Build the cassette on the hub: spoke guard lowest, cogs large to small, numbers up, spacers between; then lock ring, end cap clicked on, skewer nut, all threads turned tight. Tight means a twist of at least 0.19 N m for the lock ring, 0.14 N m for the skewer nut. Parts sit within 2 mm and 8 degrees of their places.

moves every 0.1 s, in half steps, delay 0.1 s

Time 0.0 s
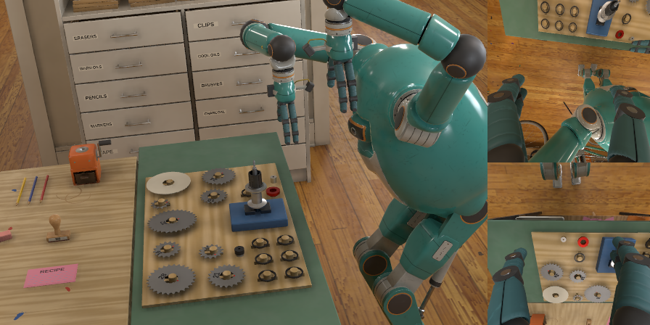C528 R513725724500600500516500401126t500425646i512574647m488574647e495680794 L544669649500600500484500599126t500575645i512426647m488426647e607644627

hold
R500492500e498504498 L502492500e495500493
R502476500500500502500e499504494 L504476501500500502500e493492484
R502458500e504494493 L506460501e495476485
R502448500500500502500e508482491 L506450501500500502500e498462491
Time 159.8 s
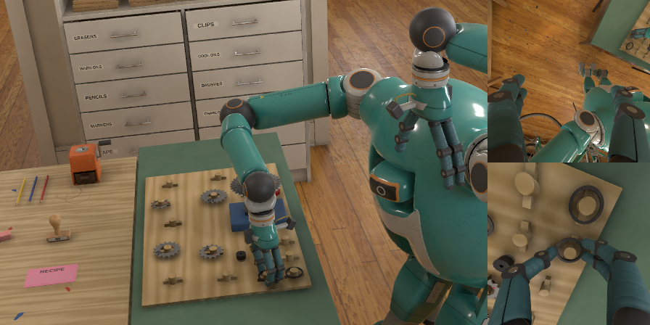C528 R494765610501600498544498410036t500474645i512527647m488527646e482697684 L568654535500600500458500591126t500575645i512426647m488426647e635629528

R500462502
R499434514m500498500
R497412532
R496404558
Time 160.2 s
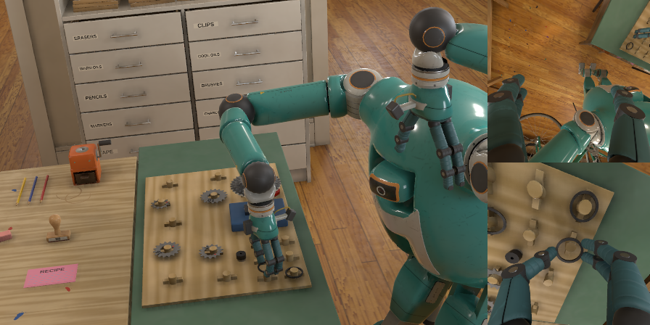C528 R494757612501600498544498410035t500474645i512527646m488526646e481692686 L568654535500600500458500591126t500575645i512426647m488426647e635629528

R494408578500500498500t500505499i500496499m500497500
R493416593t500506499i500495499m500496499
R493424601e529444604
R492430605i500494499
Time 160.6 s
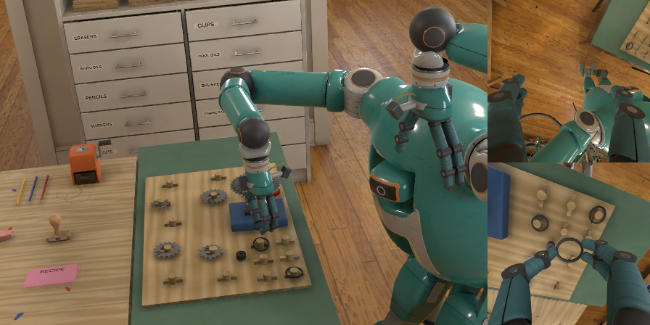C528 R493736628501600497544497410035t500474645i512527646m488526646e484681703 L568654535500600500458500591126t500575645i512426647m488426647e635629528

R492432607t500506498
R493438611500500498500
R492444615
R491460612
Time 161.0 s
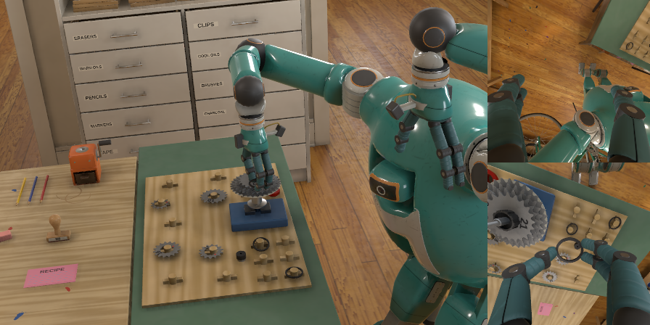C528 R492721652501600497544497410035t500475645i512526646m488526646e495670727 L568654535500600500458500591126t500575645i512426647m488426647e635629528

R492482605
R495516583
R495546554
R496560528
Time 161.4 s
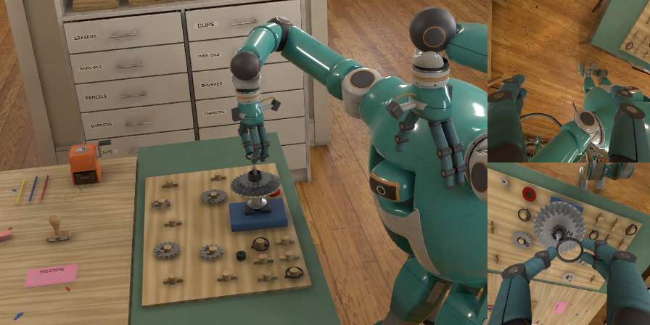C528 R491718674502600497544497410035t500475645i512527646m488526646e514664746 L568654535500600500458500591126t500575645i512426647m488426647e635629528

R498558508
R500540500
R500522500
R500510500
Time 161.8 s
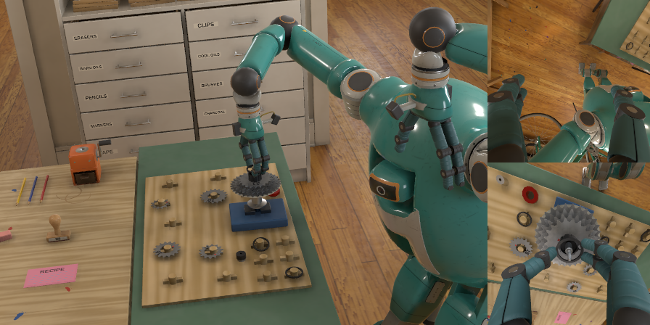C528 R491729677502600498544497410035t500475645i512527646m488526646e516664748 L568654535500600500458500591126t500575645i512426647m488426647e635629528

hold
hold
hold
hold
R500502500500500502500
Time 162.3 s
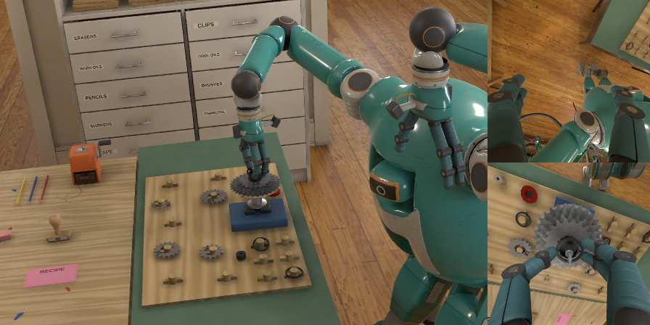C528 R491731677502600498544497410035t500475645i512527646m488526646e516665748 L568654535500600500458500591126t500575645i512426647m488426647e635629528

R500504500
R502504500
R502502502
R497502504
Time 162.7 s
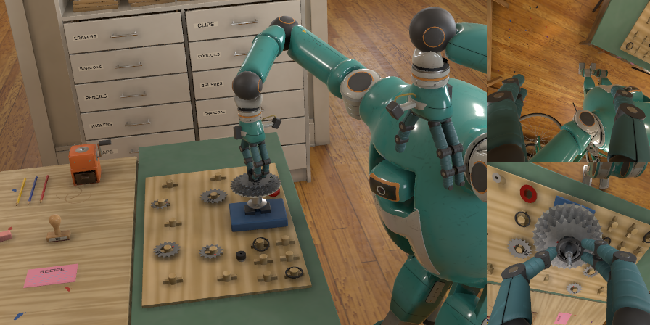C528 R491731677501600497544497410035t500475645i512527646m488526646e516665748 L568654535500600500458500591126t500575645i512426647m488426647e635629528

R496502501
R498500498
R501500496
R502500498
